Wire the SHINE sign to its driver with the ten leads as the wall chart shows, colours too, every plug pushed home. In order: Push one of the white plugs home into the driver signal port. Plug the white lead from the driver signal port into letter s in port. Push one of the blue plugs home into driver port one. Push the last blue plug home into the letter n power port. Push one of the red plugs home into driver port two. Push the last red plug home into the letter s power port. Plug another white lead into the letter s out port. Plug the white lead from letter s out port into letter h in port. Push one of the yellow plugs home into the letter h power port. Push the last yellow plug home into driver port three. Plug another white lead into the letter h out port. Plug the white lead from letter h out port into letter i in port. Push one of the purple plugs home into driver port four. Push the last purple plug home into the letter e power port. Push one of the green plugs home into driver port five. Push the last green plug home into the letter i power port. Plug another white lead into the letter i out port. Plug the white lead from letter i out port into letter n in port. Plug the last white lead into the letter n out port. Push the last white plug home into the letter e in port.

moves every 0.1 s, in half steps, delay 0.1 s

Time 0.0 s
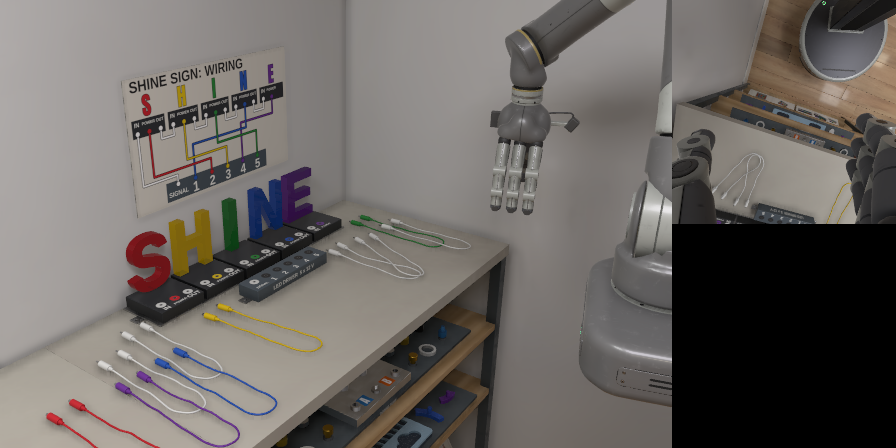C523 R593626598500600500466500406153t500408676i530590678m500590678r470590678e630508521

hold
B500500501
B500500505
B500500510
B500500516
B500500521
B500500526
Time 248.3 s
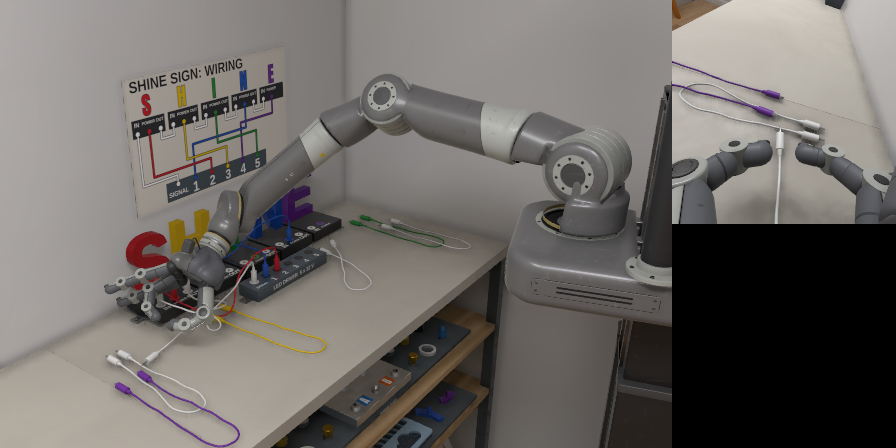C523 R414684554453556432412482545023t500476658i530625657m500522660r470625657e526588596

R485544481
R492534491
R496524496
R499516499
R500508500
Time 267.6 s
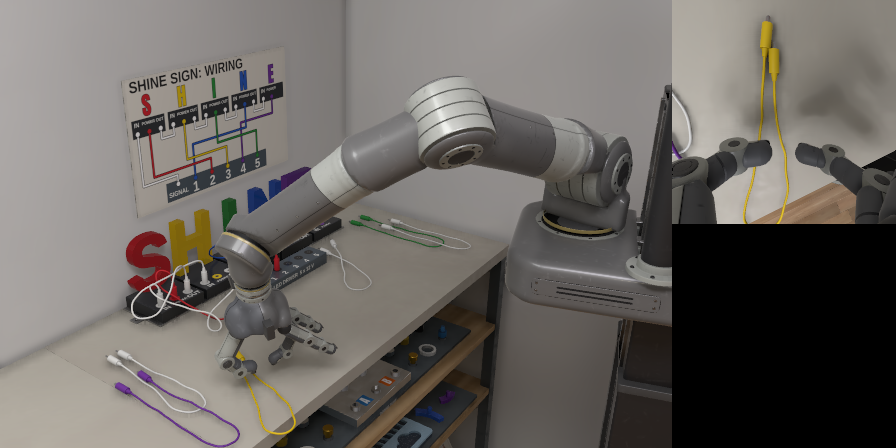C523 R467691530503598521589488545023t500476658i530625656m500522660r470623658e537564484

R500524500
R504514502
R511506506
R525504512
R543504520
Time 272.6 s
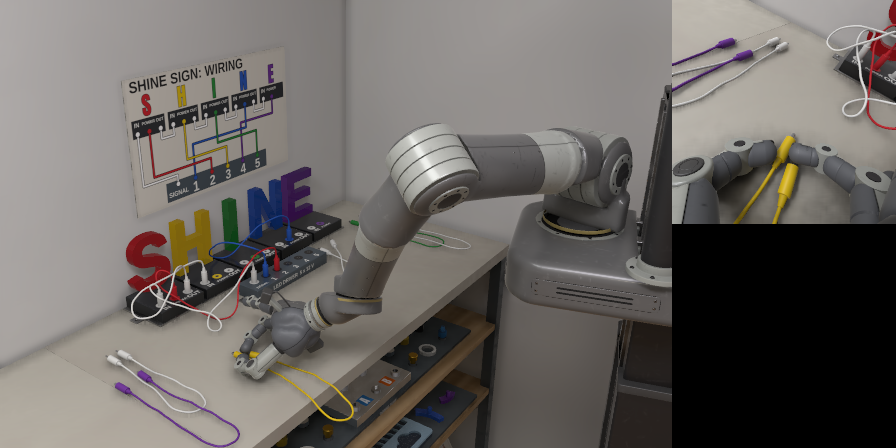C523 R455695550419557516508483598011t500481659i530625656m500515660r470622660e533577482

Rt500505497i500498502m500492496r500502498
Rt500513491i500494505m500478485r500499501
Rt500520486i500493506m500467474r500495504
Rt500521485i500492506m500467473r500492506
Rt500523484i500492506m500465472r500491507
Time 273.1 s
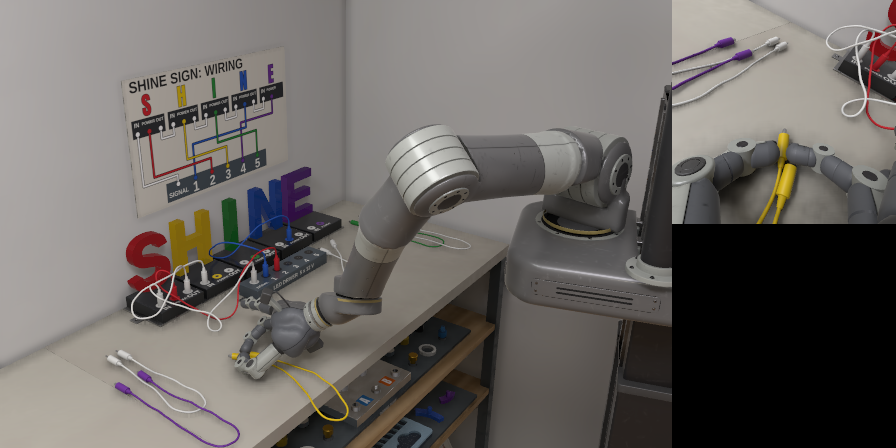C523 R455695550419557517508482598006t500483658i530618662m500512659r470617664e533578482

Rt500524483i500492506r500492506
Ri500492505r500492506
Ri500500501m500465472r500501499
Ri500515488r500514488
Rr500516486
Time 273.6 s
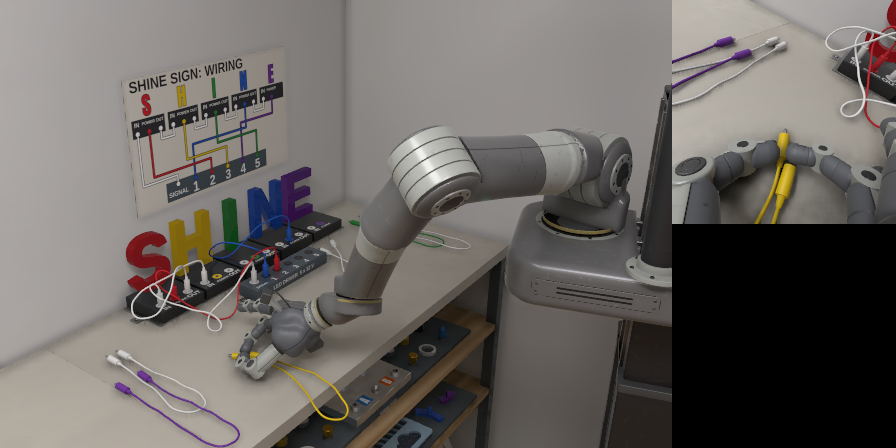C523 R455695550419557517508481598005t500484658i530616664m500512660r470615665e534578482

Rr500516485
Rr500507493
Rr500499501
Rr500497502
hold
hold
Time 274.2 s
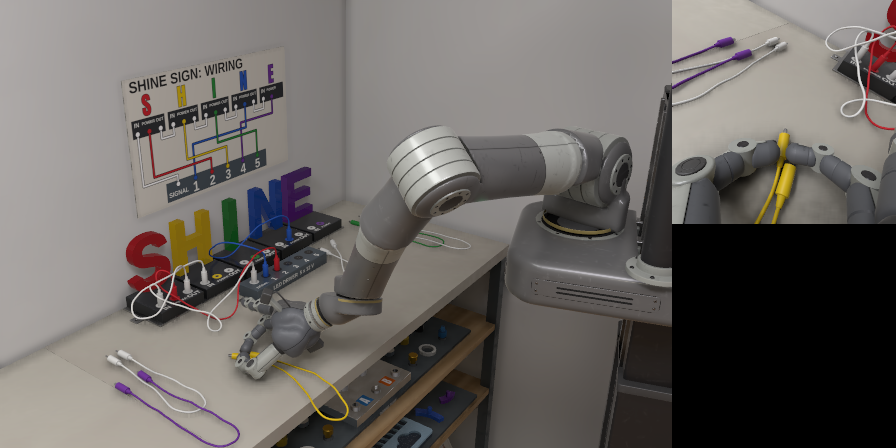C523 R455695550419557517508482598005t500484658i530622660m500512660r470624658e534578482

hold
R500478503
R500444506501502499500e514446503
R495408513502514493500e535404500
R495392521501528486500e551380505
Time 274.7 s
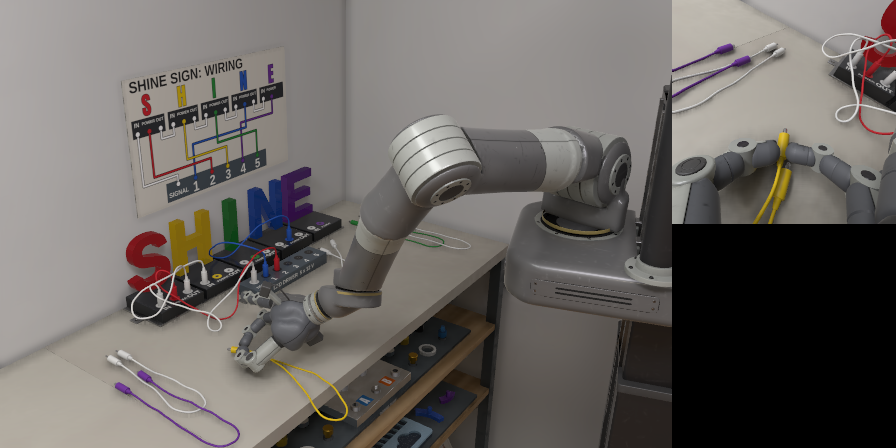C523 R455687551420557519510481598005t500484658i530622660m500512660r470619662e537566482

R492406524499536482500e550394511
R492432524498540480500e541424512
R490446522498540480500e529448511
R490446525498542480500
R490450528494546481500
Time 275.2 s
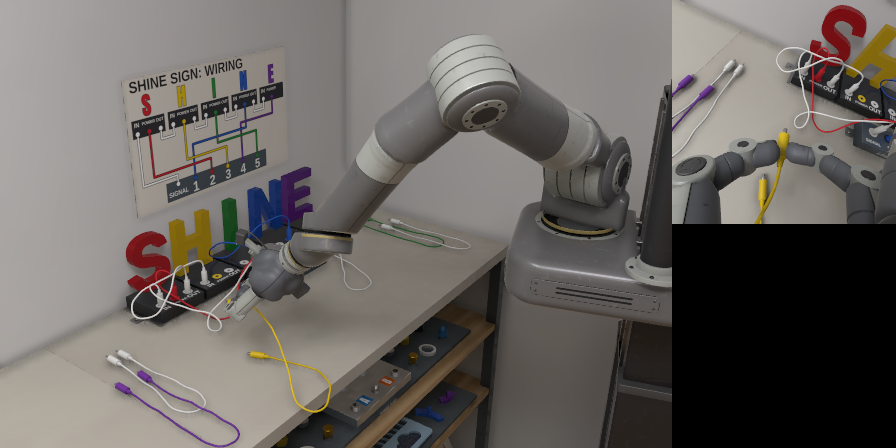C523 R453666558442570542539479590005t500484658i530622660m500512660r470619662e547546486

R489454532491550484500
R487456533489552483500
R486458538485558484500
R485462543479562489500e449504563
R485464552473566492500e440506582
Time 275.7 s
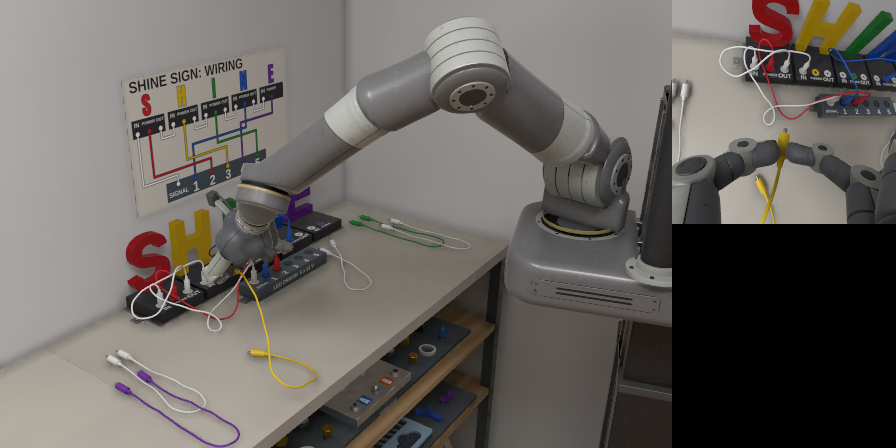C523 R450653567478581554575479563005t500484658i530622660m500512660r470619662e540544496

R483464562466574496500e435514598
R481468569462580502500e434520612
R481476571457580509500
R485484573454578518500
R487490574452576525500
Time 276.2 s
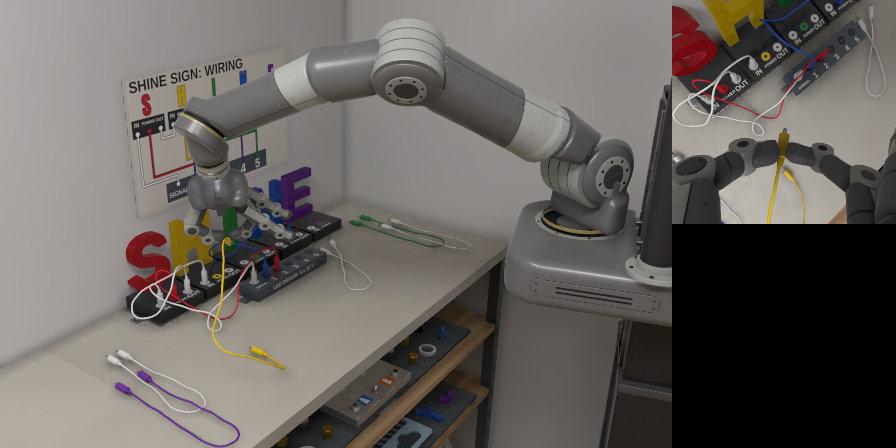C523 R446646584506596527600493502005t500484658i530622660m500512660r470619662e525548525

R487498574453574532500
R487506574454572536500
R487514574457570542500
R487528574460568545500
R485542573464566546500
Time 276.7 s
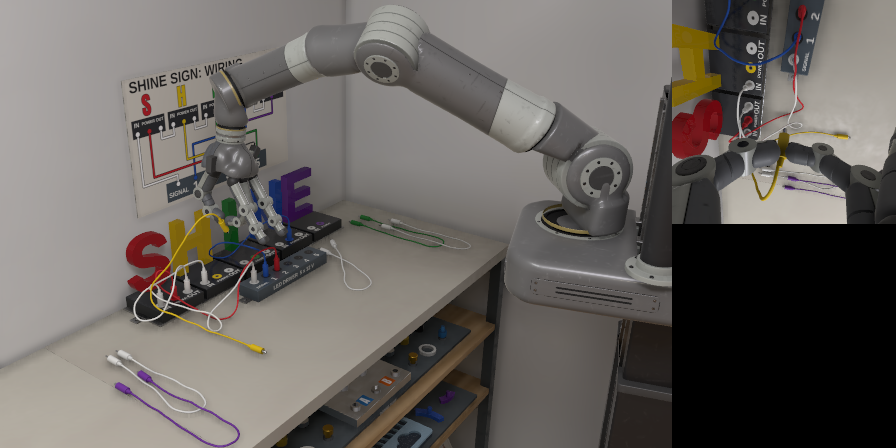C523 R442647603479597488577509437005t500484658i530622660m500512660r470619662e525545550

R482562573470560544500
R483582570476552539500
R480600561485534525500
R479608549
R483594529
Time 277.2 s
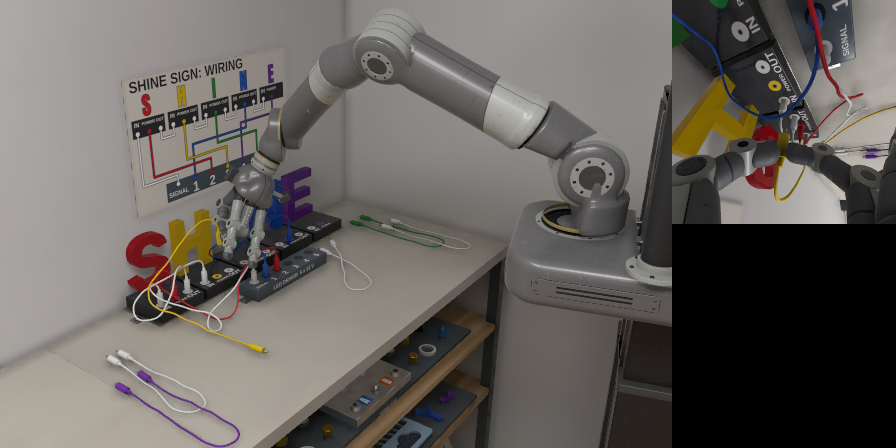C523 R436668621445582484540509409005t500484658i530622660m500512660r470619662e521557567

R489568515
R495534507
R500512503
hold
hold
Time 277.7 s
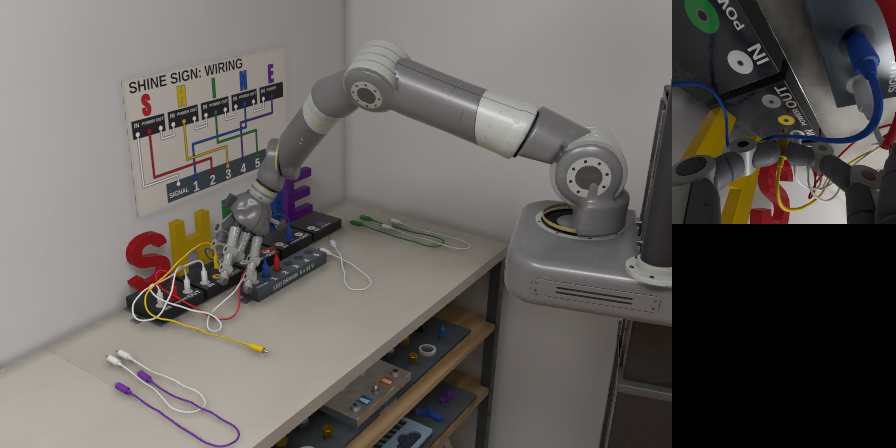C523 R434680624445582485540510409005t500484658i530622659m500512660r470619662e520564571

R500508500500500503500
R499514501
R499516501500500503500e497512503
R497510500e496510498
R500508500
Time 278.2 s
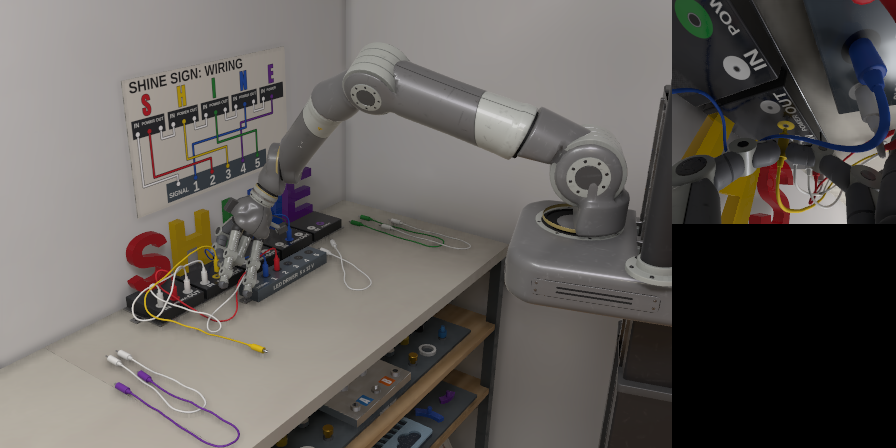C523 R434683624443581485539510408005t500484658i530622659m500512660r470619662e519566571

R500510500
R500512500
R500514500
R500518500
R500520500
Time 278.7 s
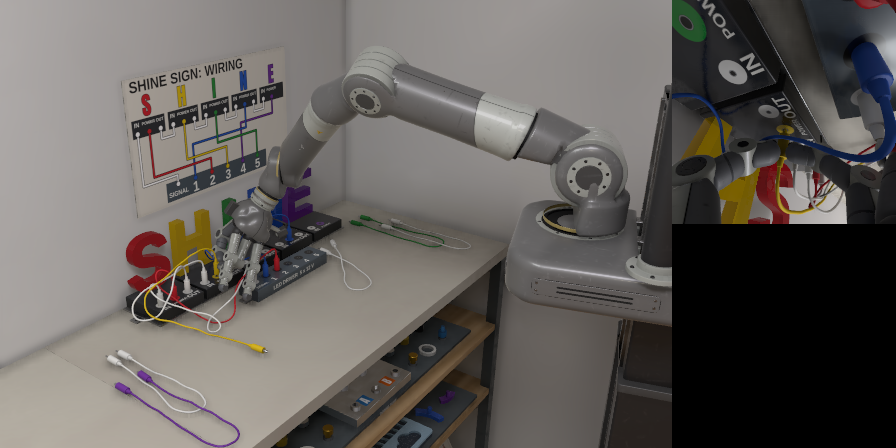C523 R433684624443581485539510409005t500484659i530622659m500512660r470619662e519567572

hold
hold
R501512501
R501510501
hold
hold
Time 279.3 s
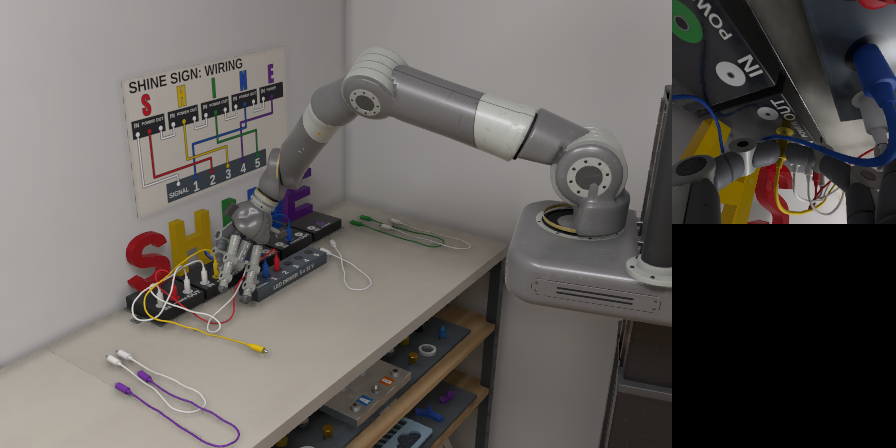C523 R433684624443581485539510409005t500483659i530622659m500511659r470619662e519568572

R501512501
R501514501
R501518501
R501520501
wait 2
R503518500
R503516500
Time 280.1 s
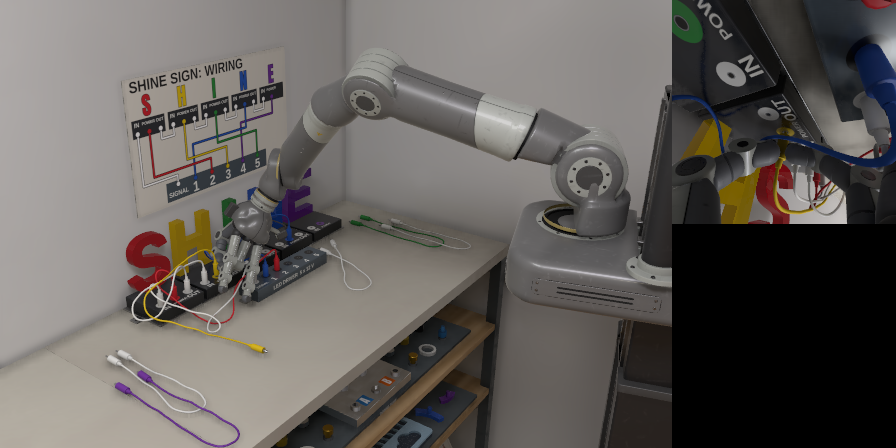C523 R433684624443580485539511408005t500483659i530622659m500511659r470619662e519568572

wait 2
R503512500t500495499i500503497m500504500r500503497
R503510500t500494499m500511501
R501508501t500493499i500504496m500513502r500503497
R499498501i500506494m500510502r500507494
R500496500t500496500i500506493m500502501
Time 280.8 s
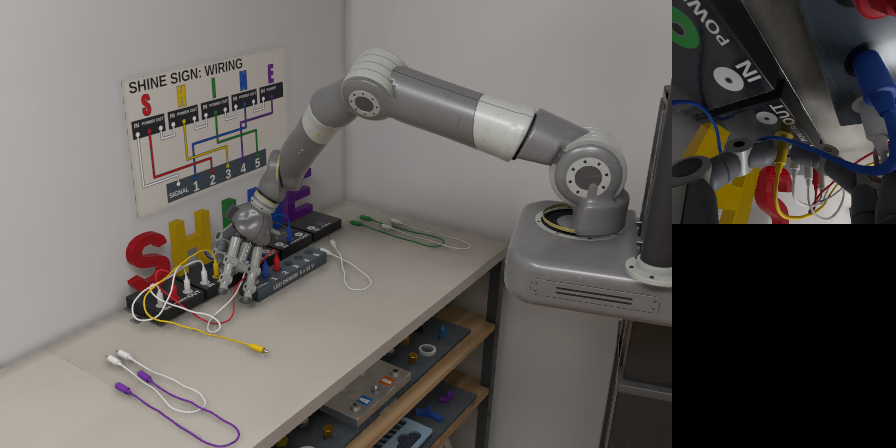C523 R434685624443581485539510408019t500478658i530623659m500521660r470617663e519568572

R500498500501500499500i500505494m500498500
R497492500502502485500
R493484498504502472500i500504494m500498500
R492482497506502465500t500500501i500504494
R493484498506502462500i500502497
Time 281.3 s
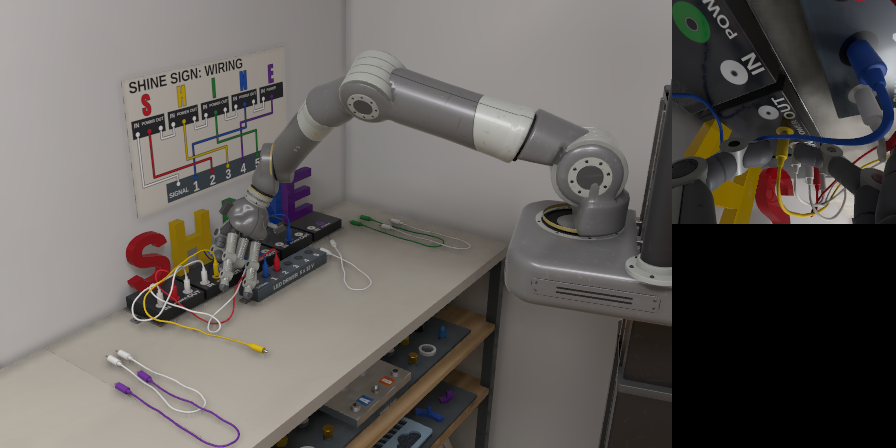C523 R433683624455588487539507408021t500476657i530624658m500520660r470625657e516571566

R494484500506502462500t500501500i500501499
R494484500507500466500t500502500
R496492498505500479500
Ri500505496
Rt500501500
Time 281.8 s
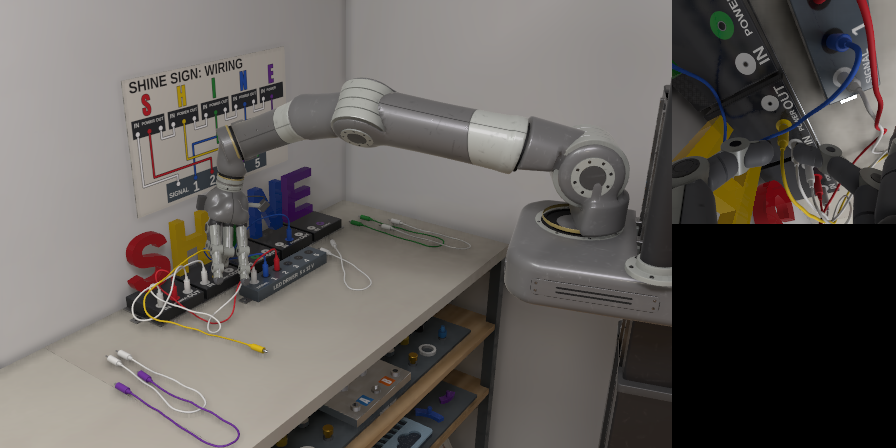C523 R432680623480598492539501408019t500478658i530621660m500519660r470625657e514580564

Ri500503497
Rt500504500m500496500
R500498500499500499500t500505500m500495500
Rm500495500
Rt500504500m500495500
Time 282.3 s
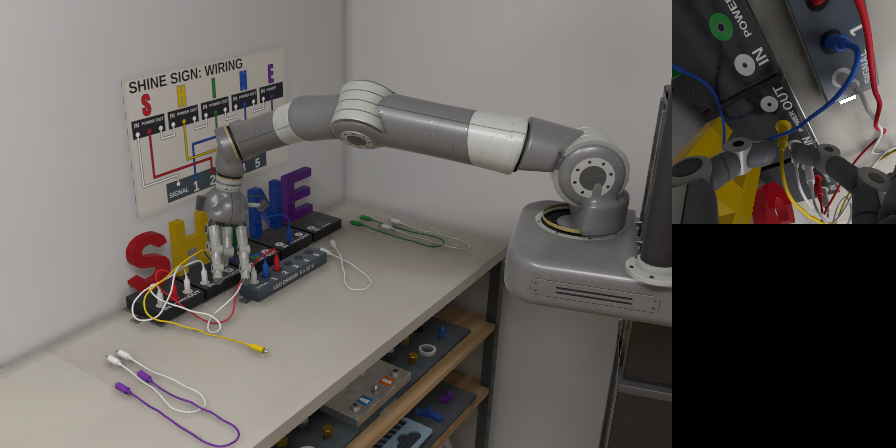C523 R432679623481598492539500408012t500481658i530625657m500516660r470625657e514580565

R500500500t500503500m500495500
R500504500t500503500m500495500
R500508500t500504500m500495500
R500512500t500504500m500495500
R501514499t500504500m500498500
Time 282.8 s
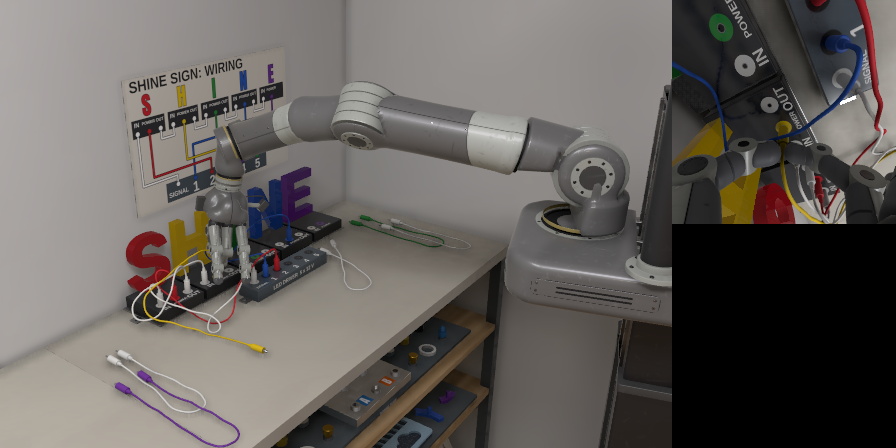C523 R432681624481598492539500408001t500486658i530625657m500509660r470625657e514581565

R501518499t500504497i500498501m500492495r500499500
R500524500t500513491i500493506m500478485r500496503
R500530500t500521485i500493506m500466473r500493506
R501534499t500524483i500492506m500463470r500493506
Ri500492506r500494504
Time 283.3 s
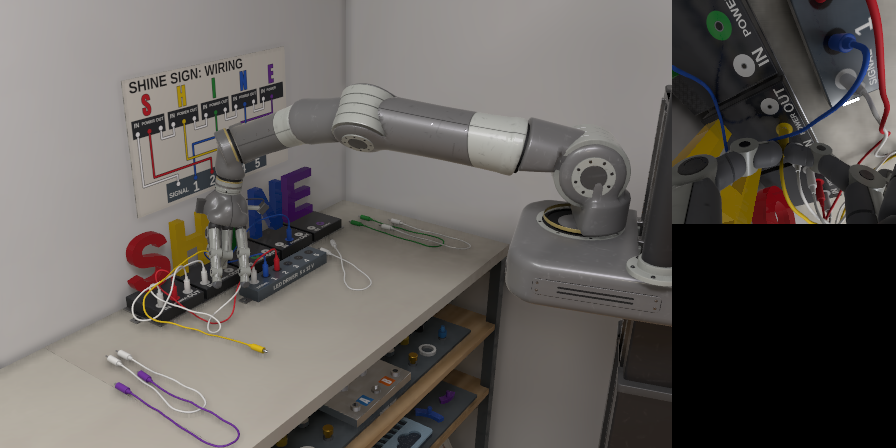C523 R432682624480598492539501408001t500486657i530619662m500510659r470616664e513582565

Rt500523484i500492506r500495504
R500522497i500492505r500496502
R500518497i500492505r500499500
Ri500492505r500499500
Ri500492505r500494504
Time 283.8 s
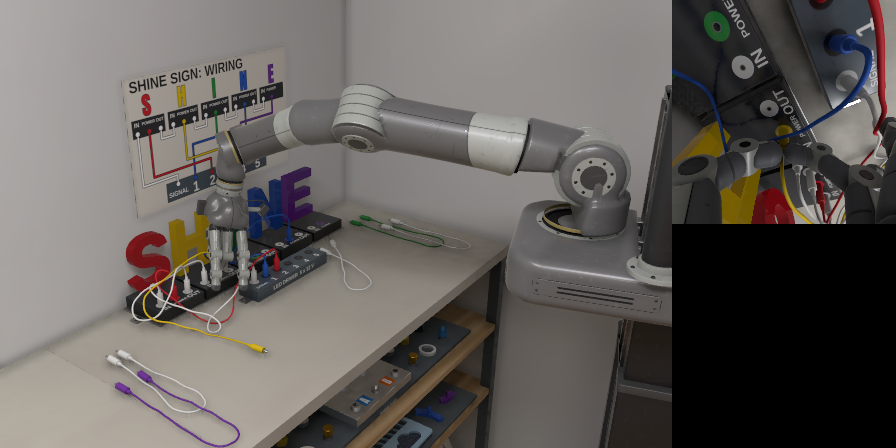C523 R432682624480598492539501408001t500486657i530607670m500510659r470608670e513582565

Ri500492505r500492504
Ri500492504
hold
Rr500496502
Ri500497501r500495502
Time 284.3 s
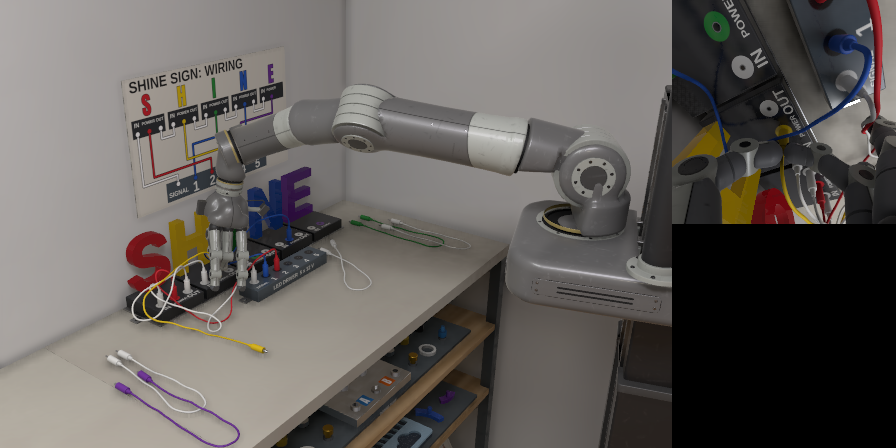C523 R432682624480598492539501408001t500486657i530596676m500510660r470599674e513582565

R499516499i500499500m500464471
R499514499t500515489i500507497m500474480r500505497
R499510499t500500497i500517491m500496494r500517491
R499506499t500488502i500525484m500513500r500526484
R500502500t500486503i500521485m500516501
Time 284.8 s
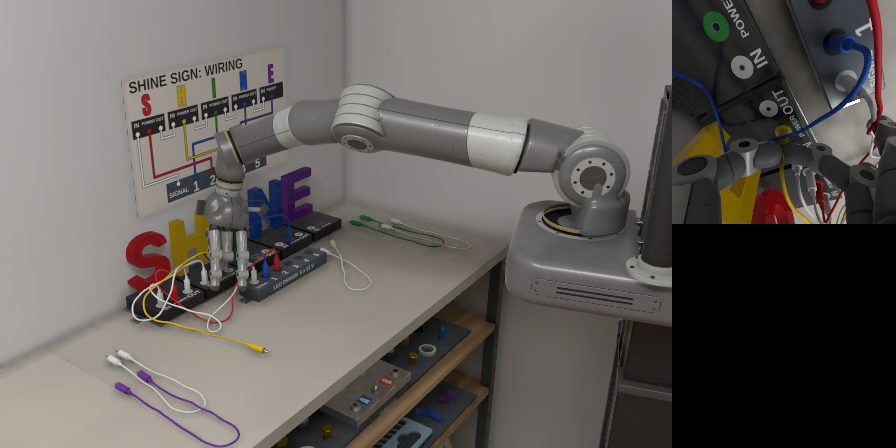C523 R432683623481598492539500408003t500484656i530610668m500511657r470611668e513582565

Rt500484504i500514489m500517503r500514489
R501492499t500491502m500508502
R500468500t500494500m500502500
R503438500m500499500
R509406498500498497500t500498499
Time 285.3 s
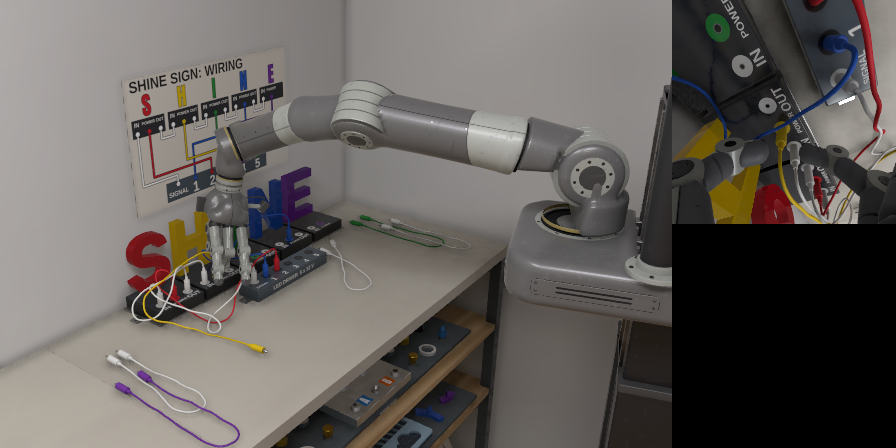C523 R433676623480598492539500408032t500471658i530624657m500526660r470624657e514577563

R513384491502496493500
R517376480511488479500t500502499
R520380468520478463500
R523392454528464450500t500503500
R529408446534452445500
